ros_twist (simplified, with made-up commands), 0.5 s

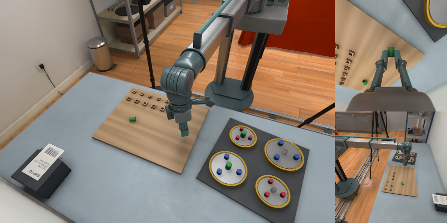R 1000 -51 78, -4 6 -100, 82 57 0, 17. Base. Camera 1369 97 633, -58 -32 -75, -41 91 -7

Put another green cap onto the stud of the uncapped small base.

twist: {linear: {x: 0.045, y: 0.222, z: 0.017}, angular: {x: -0.41, y: -0.51, z: 0.89}}
gripper: {position: 0.000}
cmd_vel: {linear: {x: 0.000, y: 0.000}, angular: {z: 0.000}}
